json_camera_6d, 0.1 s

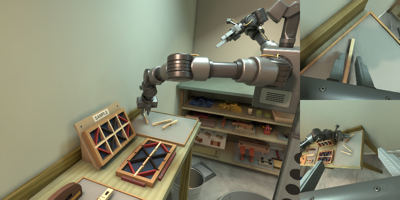R 430 -352 1254, -81 59 0, 8 11 99, 110. L -28 75 1209, -12 66 74, 98 -4 19, 22. Camera 509, 2 -95 -32
{"right": {"position": [0.430, -0.352, 1.254], "rotation": [-0.583, -0.801, 0.136, 0.081, 0.109, 0.991], "gripper": 0.110}, "left": {"position": [-0.028, 0.075, 1.209], "rotation": [-0.154, -0.752, 0.641, 0.981, -0.039, 0.190], "gripper": 0.022}}

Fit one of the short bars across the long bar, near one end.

{"right": {"position": [0.430, -0.352, 1.254], "rotation": [-0.582, -0.801, 0.137, 0.082, 0.109, 0.991], "gripper": 0.110}, "left": {"position": [-0.028, 0.078, 1.210], "rotation": [-0.154, -0.752, 0.641, 0.981, -0.039, 0.190], "gripper": 0.022}}
